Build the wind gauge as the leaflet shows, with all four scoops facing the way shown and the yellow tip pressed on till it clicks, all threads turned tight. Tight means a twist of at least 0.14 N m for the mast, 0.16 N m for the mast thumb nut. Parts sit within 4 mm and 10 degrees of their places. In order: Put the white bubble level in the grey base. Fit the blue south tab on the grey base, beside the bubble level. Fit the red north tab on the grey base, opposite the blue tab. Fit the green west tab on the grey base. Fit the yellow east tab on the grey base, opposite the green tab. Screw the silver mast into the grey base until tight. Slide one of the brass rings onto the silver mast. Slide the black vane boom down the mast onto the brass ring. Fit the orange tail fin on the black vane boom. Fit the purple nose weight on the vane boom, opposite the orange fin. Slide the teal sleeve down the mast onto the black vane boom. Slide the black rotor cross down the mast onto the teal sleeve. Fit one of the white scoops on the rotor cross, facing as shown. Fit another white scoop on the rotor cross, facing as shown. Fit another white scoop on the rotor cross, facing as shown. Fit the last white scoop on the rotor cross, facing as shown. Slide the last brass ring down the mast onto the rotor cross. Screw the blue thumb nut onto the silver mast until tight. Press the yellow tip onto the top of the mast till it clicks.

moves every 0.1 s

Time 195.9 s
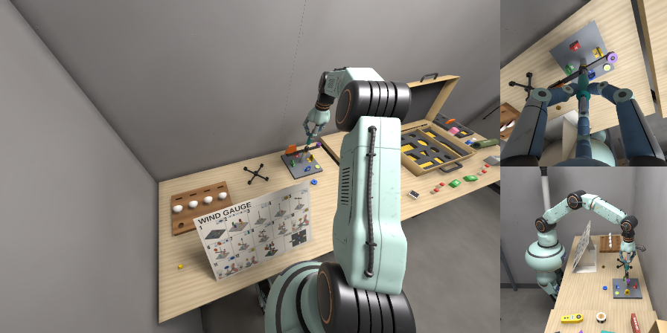C552 R575641404500600500575500434016t500484646i514508646m486508646e560553323

R500521499
R500512500
R500505500
hold
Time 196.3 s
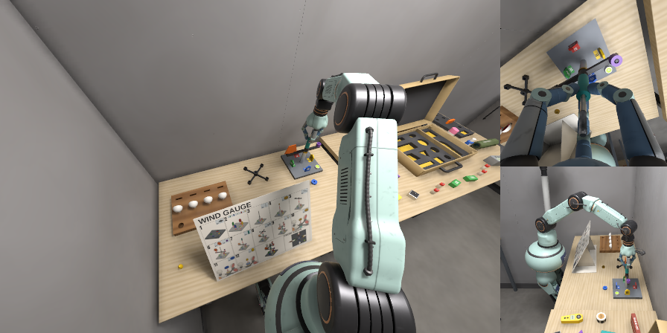C552 R575645404500600500575500434016t500484646i514508646m486508646e560555324

hold
R500500500t500510496i488494494m511492494
Rt500503499i496498498m504497498
Rt500499500i501500500m499500500
Rt500497500i503502500m498502500
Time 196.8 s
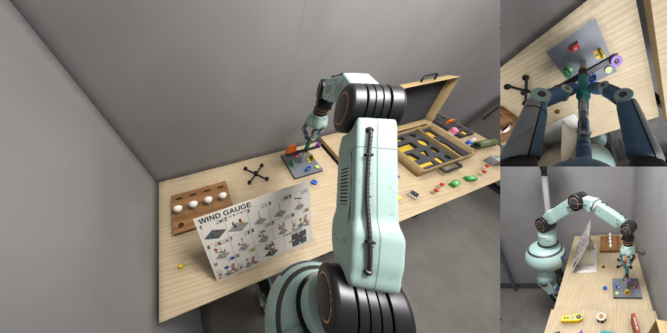C552 R575645404500600500575500434020t500482647i515508647m485509647e560555324

Rt500495500i504502500m496502500
Rt500487500i512507500m488507500
Rt500490500i510506500m490506500
Ri507504500
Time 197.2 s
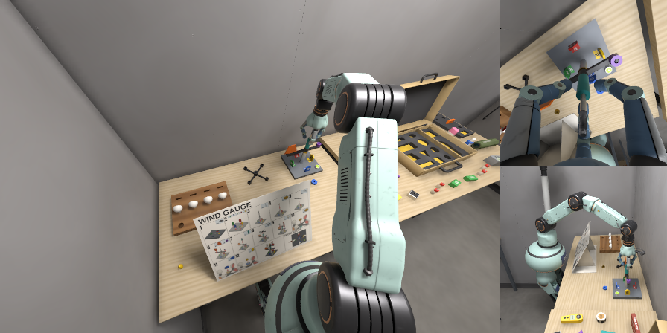C552 R575645404500600500575500434042t500471647i525514647m475514647e560555324

Rm498501500
hold
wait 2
R500498500
R500488500
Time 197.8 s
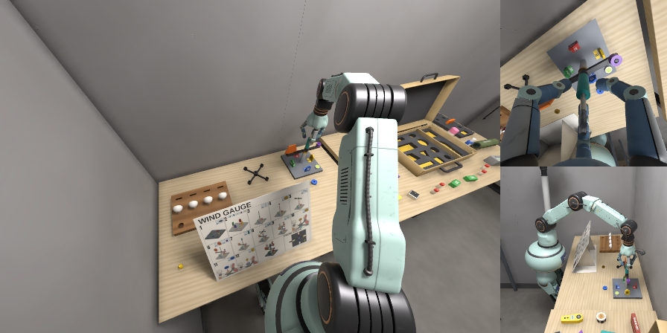C552 R575644404500600500575500434044t500470647i526515647m474515647e560554324

R500478500
R500471500
R500468500
R500467500
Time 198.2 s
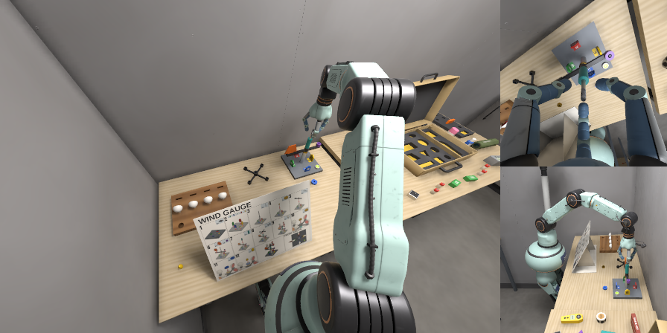C552 R575632404500600500576501434044t500470647i526515647m474515647e560551321

R501469499
R503474489500498500500
R506481479500496500500
R510494469500495500500
